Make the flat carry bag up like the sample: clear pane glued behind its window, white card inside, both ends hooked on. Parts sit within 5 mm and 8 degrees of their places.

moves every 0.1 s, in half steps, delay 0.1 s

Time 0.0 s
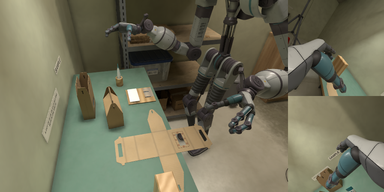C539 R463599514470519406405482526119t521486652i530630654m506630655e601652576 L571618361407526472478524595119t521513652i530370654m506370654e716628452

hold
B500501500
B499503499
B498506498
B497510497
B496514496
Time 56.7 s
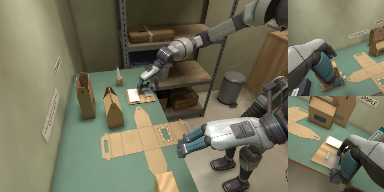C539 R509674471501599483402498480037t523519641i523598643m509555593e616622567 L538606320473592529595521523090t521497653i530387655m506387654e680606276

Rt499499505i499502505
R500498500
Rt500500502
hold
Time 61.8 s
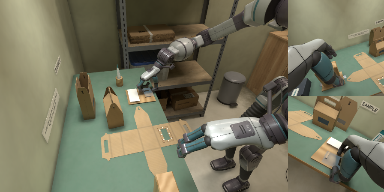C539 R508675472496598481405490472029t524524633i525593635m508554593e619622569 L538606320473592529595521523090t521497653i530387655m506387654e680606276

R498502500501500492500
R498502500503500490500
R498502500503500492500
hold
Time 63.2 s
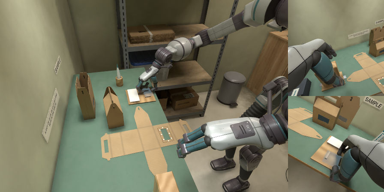C539 R507676471502598482404497471026t524526633i525591635m509554590e616621567 L538606320473592529595521523090t521497653i530387655m506387654e680606276

Rm500500496
Rm500500496
Ri501496499m500500496
hold
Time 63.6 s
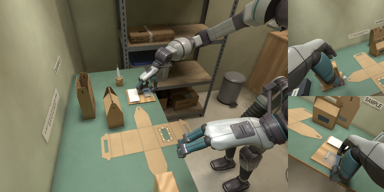C539 R507676471502598482404497471026t525526633i525591635m509554585e616621567 L538606320473592529595521523090t521497653i530387655m506387654e680606276

Rm500501497
R500498500
hold
R500496500
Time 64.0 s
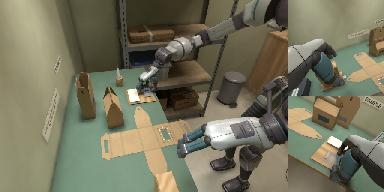C539 R507675471502598482404497471026t525526633i525591635m509555581e616621567 L538606320473592529595521523090t521497653i530387655m506387654e680606276

R500494500
R500492500
R500490500
R500488500
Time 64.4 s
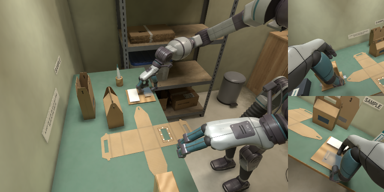C539 R507674471502598482404497471026t525526633i525591635m509555581e616621568 L538606320473592529595521523090t521497653i530387655m506387654e680606276

R500484500
R500478500500500498500
R500472500
R506472479
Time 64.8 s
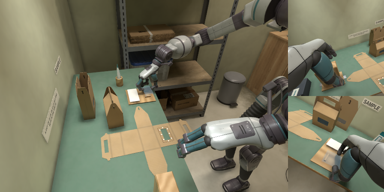C539 R507671471502598482404497472026t525526633i525591635m509555581e615619568 L538606320473592529595521523090t521497653i530387655m506387654e680606276

R514478443
R521488414502502500500
R523498400e474542441
R523504394500502500500e473544435
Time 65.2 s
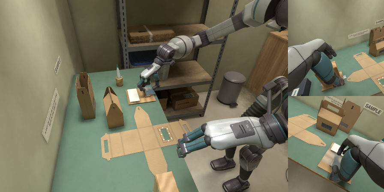C539 R510666461502598482404497472026t525526633i525591635m509555581e612623563 L538606320473592529595521523090t521497653i530387655m506387654e680606276

R525504394500502500500
R527504394500504500500
R525502394
R525504394500502500500
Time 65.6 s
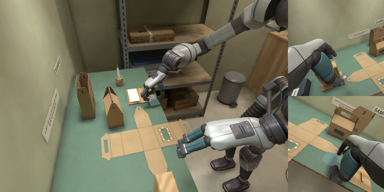C539 R515667438502598482403497474026t525526633i525591635m509555581e606633548 L538606320473592529595521523090t521497653i530387655m506387654e679606276

R525504394500502500500e479534415
R525504394500502500500e479530413
R525504394500502500500e481528412
R525508400500502500500e487526414
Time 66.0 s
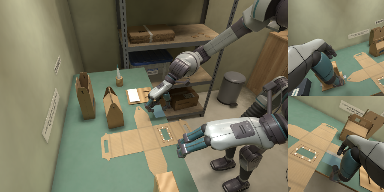C539 R521667415502598482403498476026t525526633i525591635m509555581e602641529 L538606320473592529595521523090t521497653i530387655m506387654e679606276

R522512410e492522421
R518518423500502502500e497518435
R514524441
R511524457500500500500
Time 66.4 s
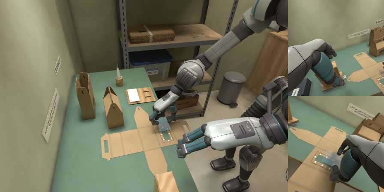C539 R525670396502598483403497477026t525526633i525591635m509555581e600646513 L538606320473592529595521523090t521497653i530387655m506387654e680606276

R507518469
R504512482
R503506492
hold
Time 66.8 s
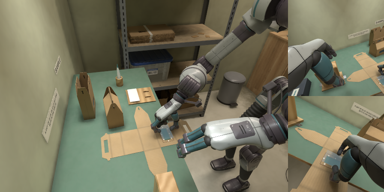C539 R527674389502598483403498477026t525526633i525591635m509555581e601648506 L538606320473592529595521523090t521497653i530387655m506387654e680606276

hold
hold
R500502500
R500508500
R500510500500498500500
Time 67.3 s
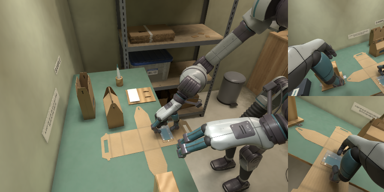C539 R527674388502598482403497477026t525526633i525591635m509555581e601648506 L538606320473592529595521523090t521497653i530387655m506387654e680606276

R500512500
R500510502
R500510500
R500508500
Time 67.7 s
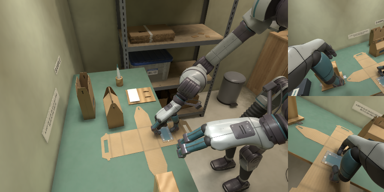C539 R527677388502598483403498476026t525526633i525591635m509555581e601648507 L538606320473592529595521523090t521497653i530387655m506387654e680606276

R500508500
R500508500
R500500500
hold
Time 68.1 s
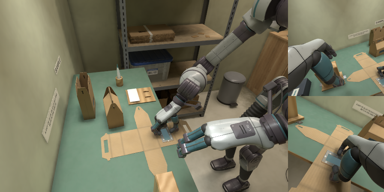C539 R527678388502598482403497476026t525526633i525591635m509555581e602649507 L538606320473592529595521523090t521497653i530387655m506387654e680606276

hold
hold
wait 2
Ri500496499
R500498500t500502499i500497499m500499503
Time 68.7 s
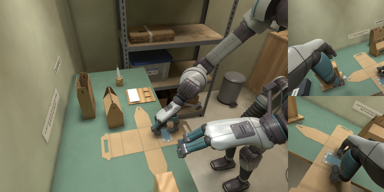C539 R527678388502598483403497476026t525526633i525591635m509555581e602649507 L538606320473592529595521523090t521497653i530387655m506387654e680606276

R500496500t499499500i499500500m500499508
R500494500t499498500i500501500m500498510
R500492500t499495503i499504503m500500509
R500492500t499496504i499505504
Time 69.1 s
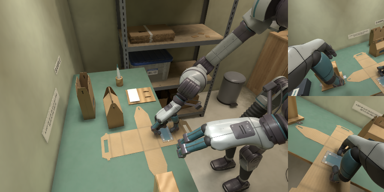C539 R527677388502598483403497476027t524525633i525591635m509554589e602649507 L538606320473592529595521523090t521497653i530387655m506387654e680606276

R500490500i499503503
R500488500t501502497i501498497
R498490498500500498500t501503498i501497499
R499494494t501507498i501493499m500500497
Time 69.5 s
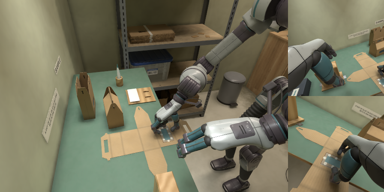C539 R527674388502598482403497476031t524523635i524593637m509554593e601648506 L538606320473592529595521523090t521497653i530387655m506387654e680606276

R500498496500500498500t500501500i499500500m500500501
R500500498t500503500i500497498m500500499
Rt500506499i501494497m500500496
Rt500498499i500501499m500500501
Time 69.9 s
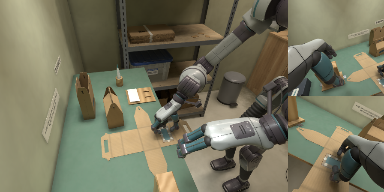C539 R527674388503598483403499476025t524527634i525590636m509554592e601648505 L538606320473592529595521523090t521497653i530387655m506387654e680606276

Rt500500499i500500499m500500502
R500502500t500499499i500499500
R500504500t500499500i500499500
R500506500t500503499i500496499m500500498
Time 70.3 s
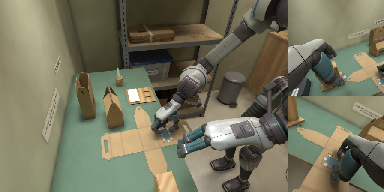C539 R527674388503598483403499476023t524528633i525588635m509554593e600648505 L538606320473592529595521523090t521497653i530387655m506387654e680606276

R500506500t500501500i500499500m499500500
R500506500t500505500i501496500m500500501
R500508500i500496501m500500501
R500510500t500504500
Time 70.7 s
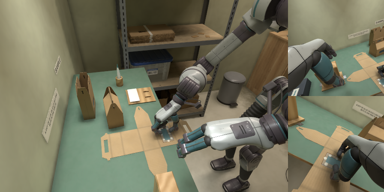C539 R527676388503598483403499476019t524530633i526585635m508554593e601648505 L538606320473592529595521523090t521497653i530387655m506387654e680606276

Ri500497500
R500502500t500503500
hold
Rt500501499i501496499m500500499
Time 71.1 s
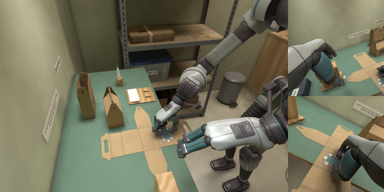C539 R527677388503598483403499476013t524534633i526581635m508554593e601649505 L538606320473592529595521523090t521497653i530387655m506387654e680606276

R500502500t500499500i500499500m501500500
R500508500t500499500m500500501
R502516500502502500500t500501501m500500501
R502516500
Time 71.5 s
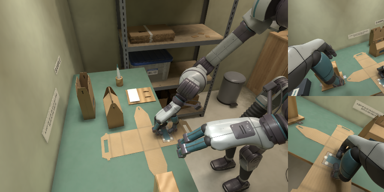C539 R527678388503598483403499477012t524534633i526580635m509554593e602649505 L538606320473592529595521523090t521497653i530387655m506387654e680606276

R500516500
R498516500500500498500i500501500
R498514500
R498512500i500501501
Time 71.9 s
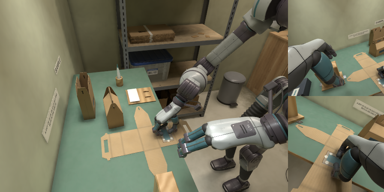C539 R528678388503598483403499477011t524536632i526580634m509554593e602649505 L538606320472592529595521523090t521497653i530387655m506387654e680606276

Rt500500502
hold
hold
Rt500500502
R498510500t500500503
hold
R498512500
Ri499501501
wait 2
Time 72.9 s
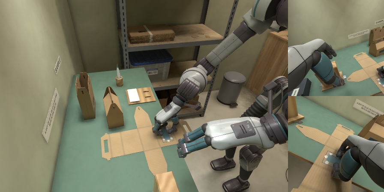C539 R528678388503598483403499477011t524536633i526581636m509554593e602649505 L538606320472592529595521523090t521497653i530387655m506387654e680606276

R498498500
R498482504t500498502i500502500
R488462519i500501499
R476452538500500502500t500498499
R463462562t500497498i500502499
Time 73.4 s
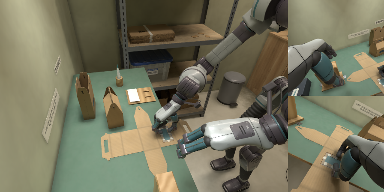C539 R526674389503599483403500477013t524535635i526582636m509554593e601648506 L538606320473592529595521523090t521497653i530387655m506387654e680606276

R453478580500502500500t500499498i500501500e488476559
R447486587t500496499i499504500e491474565
R447488587t500498500i500502500e493474564
R447488587500502502500t500495500i499505500e497474562
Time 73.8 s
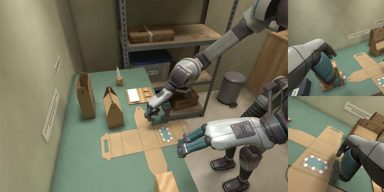C539 R517668405502599483402499478016t524533633i526584635m509554593e598643517 L538606320472592529595521523090t521497653i530387655m506387654e680606276

R449486585t500498500i500501500e498472560
R449484585t500495500i499504500
R449486585t500498500i500501500
R447486587500502502500t500495500i499505500
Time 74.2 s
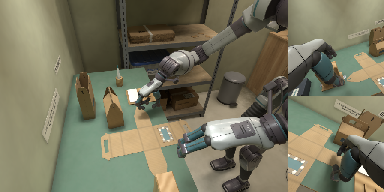C539 R506665423501599483402498479022t524529633i525588635m509554593e597637530 L538606320472592529595521523090t521497653i530387655m506387654e680606276

R447486587t500499500i500502500
R449486585t500496502i499504502
R449486585500502502500t500499500i500501500e497468546
R453496582t499495505i499504505e502472542
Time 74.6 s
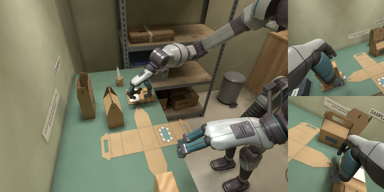C539 R494662442501599483402497480027t524525633i524592636m509554593e597631540 L538606320472592529595521523090t521497653i530387655m506387654e680606276

R460508578500502500500t497493510i498503508e506478537
R473522566t496494510
R482532552t498498506i499504506
R490534539t500499502
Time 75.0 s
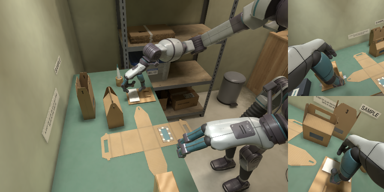C539 R486663458500599483402497481037t521518643i523596643m509554593e598626548 L538606320472592529595521523090t521497653i530387655m506387654e680606276

R493522527
R497512514
Rt501499500
hold
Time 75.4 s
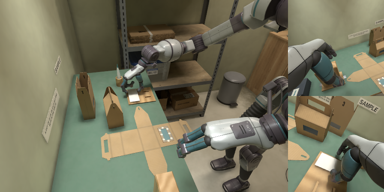C539 R484668465500599483402497481039t521517645i522599646m509554593e600626550 L538606320473592529595521523090t521497653i530387655m506387654e680606276

hold
R502502500
R502508500
R502510498
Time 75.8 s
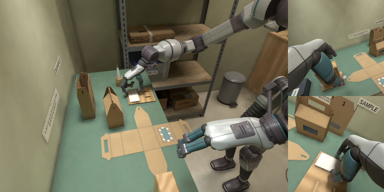C539 R484668464500599483402497481040t522517645i522599646m509554593e600626550 L538606320473592529595521523090t521497653i530387655m506387654e680606276

R502512498498500500500
R502512498
R502512500
R500510500
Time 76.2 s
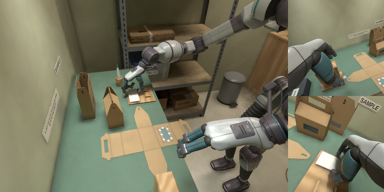C539 R485671464500598482402497481040t522517645i522599646m509554593e601627550 L538606320473592529595521523090t521497653i530387655m506387654e680606276

R500510500
R502510498
R502510498
R500508500
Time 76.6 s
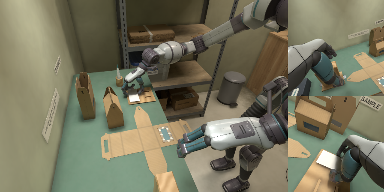C539 R485673464500598482402497481040t522517645i522599646m509554593e602628549 L538606320473592529595521523090t521497653i530387655m506387654e680606276

R500500500
hold
Rt499500500
hold
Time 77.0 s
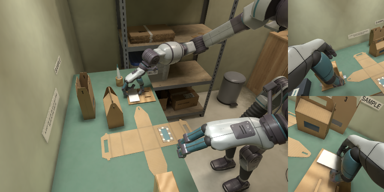C539 R485673464500598482402497481040t523517645i522599646m509554593e602628549 L538606320473592529595521523090t521497653i530387655m506387654e680606276

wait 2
Rt500501499i500499499
R500502500t501502499i500499500
R500504500t500504500i500496500m500500498
R500506500t500504500i500496500m500499496
R500508500t500504500i500496499
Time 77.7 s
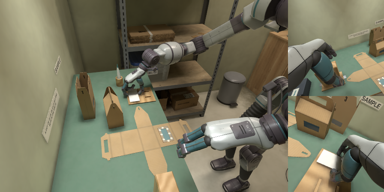C539 R485674464500598482402496481037t522518644i522598646m509554593e602628549 L538606320473592529595521523090t521497653i530387655m506387654e680606276

R500506500m500500496
R498504502m500500496
Rm500500496
R498502500m500500496
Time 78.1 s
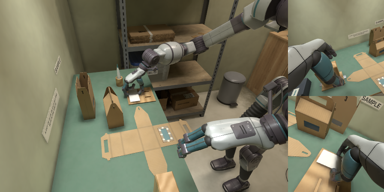C539 R485674464500598482402497481034t523520644i523595645m509554588e602628549 L538606320473592529595521523090t521497653i530387655m506387654e680606276

R500500500t500503499m500500496
hold
Ri500498499m500501497
hold
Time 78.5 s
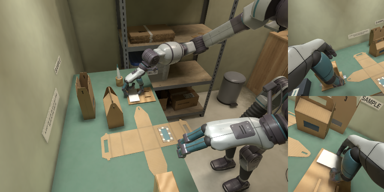C539 R485674464500598482402497481033t523521643i523595645m509554583e602628549 L538606320473592529595521523090t521497653i530387655m506387654e680606276

hold
R500500500
R500498500
R500494500
R500492500
R500492500
